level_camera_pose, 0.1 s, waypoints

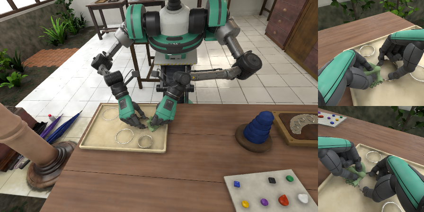R -113 494 410, 49 87 -1, -1 0 -100, 18, tips 16 24 124, 15 70 125, 6 43 74, -10 40 66, -21 39 59. L -69 495 406, -48 87 10, 20 0 98, 0, tips 16 -43 123, 16 -59 124, 7 -45 62, -10 -43 56, -22 -42 51. Base. Camera 515, -6 70 71, 100 9 0
R472623352549587499499500400018t500500500i500500500m500500500r500500500l500500500 L483624352452587510520500598000t500500500i500500500m500500500r500500500l500500500 B500500500

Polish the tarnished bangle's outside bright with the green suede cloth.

R472624353549587500499501400042t498483501i498516501m500500499 L480624345454587521542500591000t501492497i501507498r500501500
